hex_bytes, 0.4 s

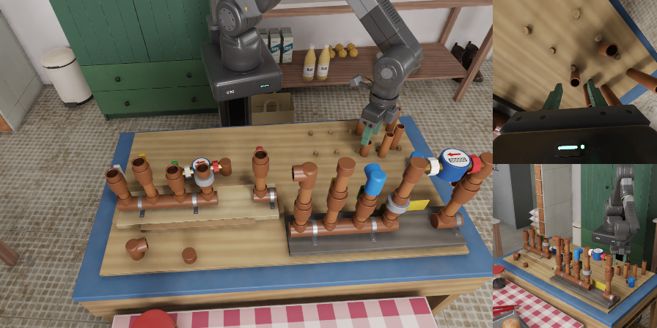R 332 670 689, 0 100 0, 67 0 74, 49. Base. Camera 763, -3 75 66, 100 3 0

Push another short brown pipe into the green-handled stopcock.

8097F48EA8008008008ED800800800
